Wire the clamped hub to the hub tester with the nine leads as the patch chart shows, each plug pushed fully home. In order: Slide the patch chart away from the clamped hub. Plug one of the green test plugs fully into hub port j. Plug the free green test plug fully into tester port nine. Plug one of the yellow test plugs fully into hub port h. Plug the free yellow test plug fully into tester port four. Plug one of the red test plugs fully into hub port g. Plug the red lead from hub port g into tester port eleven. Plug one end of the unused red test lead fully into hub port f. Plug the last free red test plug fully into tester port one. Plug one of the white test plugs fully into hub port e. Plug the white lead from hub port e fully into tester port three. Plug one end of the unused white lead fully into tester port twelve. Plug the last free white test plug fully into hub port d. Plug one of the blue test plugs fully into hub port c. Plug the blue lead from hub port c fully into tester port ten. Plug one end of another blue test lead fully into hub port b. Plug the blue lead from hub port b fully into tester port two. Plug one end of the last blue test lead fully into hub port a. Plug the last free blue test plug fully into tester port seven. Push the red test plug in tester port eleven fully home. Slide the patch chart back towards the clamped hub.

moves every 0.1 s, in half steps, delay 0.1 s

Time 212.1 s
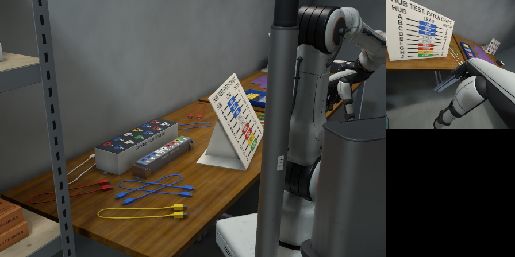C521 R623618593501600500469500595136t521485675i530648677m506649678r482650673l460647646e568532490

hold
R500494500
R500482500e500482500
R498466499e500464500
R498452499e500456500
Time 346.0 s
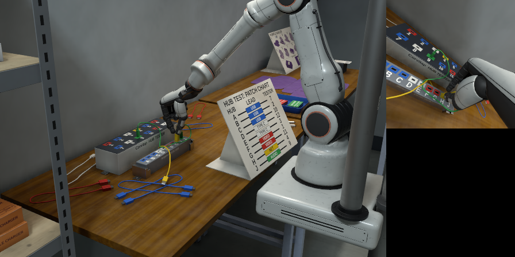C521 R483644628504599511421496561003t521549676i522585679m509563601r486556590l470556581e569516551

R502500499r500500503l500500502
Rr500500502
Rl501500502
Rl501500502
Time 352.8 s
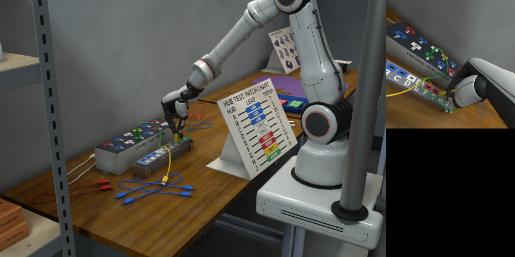C521 R484645629504599511421497561000t520555676i524575678m509564589r486561580l469559573e569516551

R503496501t502493500i499509500m500496510r500495508l501498506
Rt501489501i498513500m500498513r500498507l501497506
Rt500489501i497514500r500499504
R503498498t500494500i499507500m500501506r500500503l500499502
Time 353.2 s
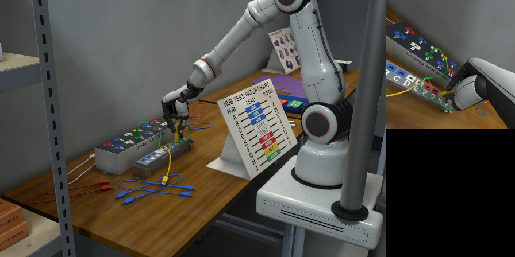C521 R484644629504599511421496561008t521545677i522587678m509562603r486558588l469556579e569516551

R503498498t500499500r500500503l500500502
R501494497r500500503l500500502
R499488496r500500503l501500502
R498480494r500500503l501500502
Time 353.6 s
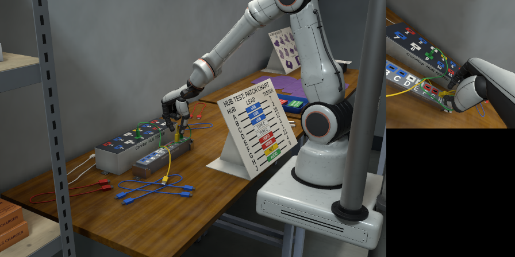C521 R484643629504599511421496561010t521544677i522589678m509562605r486557592l469556581e570516550

R496468491l501500502
R492456488l500500502
R491436487
R491424487l500499501
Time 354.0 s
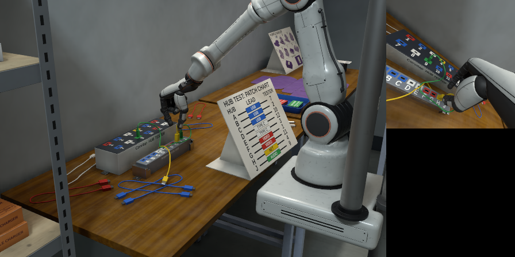C521 R482634627504599511421496561010t521544677i522589678m509562605r486557594l469556584e574514546

R492420488
R496432491
R498460494
R499486498
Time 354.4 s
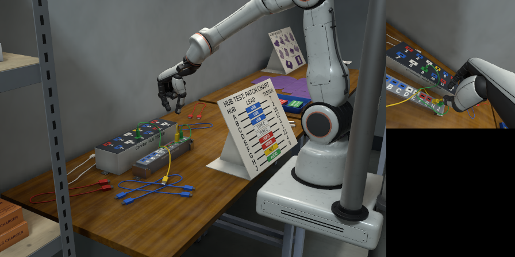C521 R481620625503599511421496561010t521544677i522589678m509562605r486557594l469555584e578512541

hold
hold
hold
hold
Re503508498
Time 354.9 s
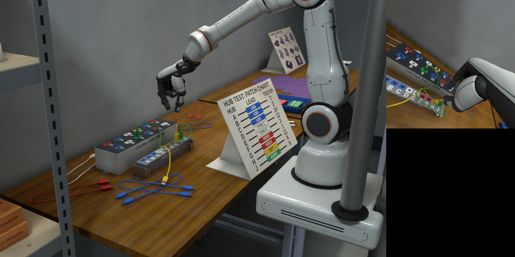C521 R481620625504599511421496561010t521544677i522589678m509562605r486557594l469555584e578512541

Re507514496
R502496499e507518493
Re507520493
Re509526492
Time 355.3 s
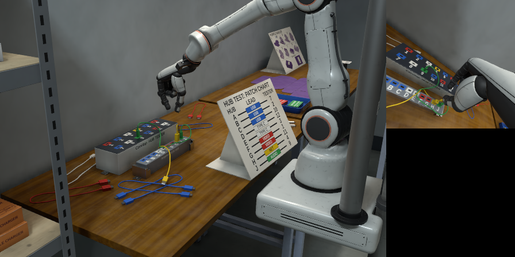C521 R481620625504599511421496561010t521544677i522589678m509562605r486557594l469555584e580516540

Re509532492
Re510534491
Re510536491
Re509540492
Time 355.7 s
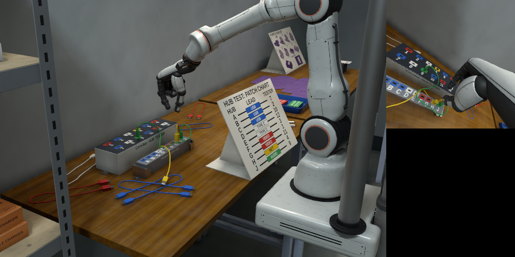C521 R481620625504599511421496561010t521544677i522589678m509562605r486557594l469555584e582523538

Re509540492
Re509540492
Re507540493
Re507540496
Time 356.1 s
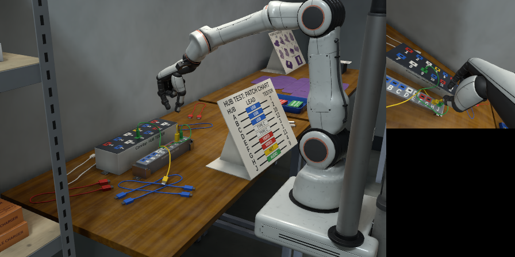C521 R481620625504599511421496561010t521544677i522589678m509562605r486557594l469555584e584532536

Re507540496
Re505540497
Re505538497
Re503532498
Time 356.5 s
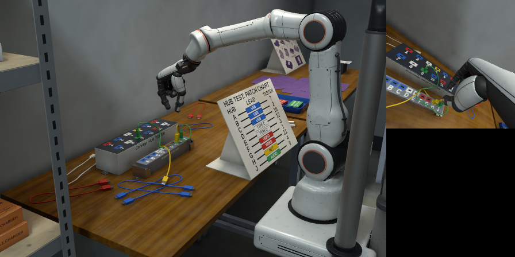C521 R481620625504599511421496561010t521544677i522589678m509562605r486557594l469555584e585540535

Re502526499
R502500499e502522499
Re500518500
hold
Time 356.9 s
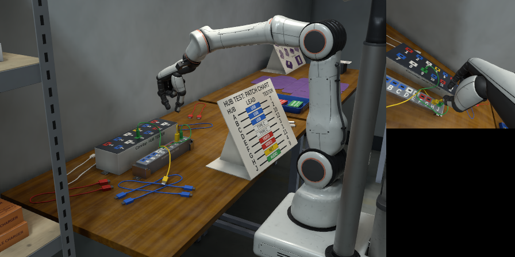C521 R481620625504599511421496561010t521544677i522589678m509562605r486557594l469555584e586545535

hold
hold
hold
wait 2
R500514478496498501500
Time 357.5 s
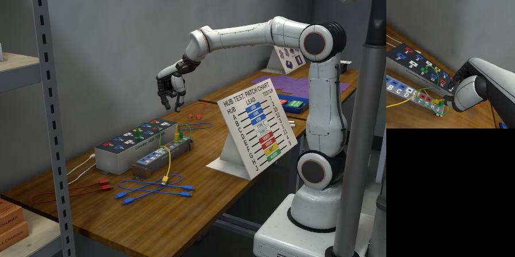C521 R481620625504599511421496561010t521544677i522589678m509562605r486557594l469555584e586546535

R496532452491494504500
R492548423488488503500
R491558405486484505500
R490564399489480502500
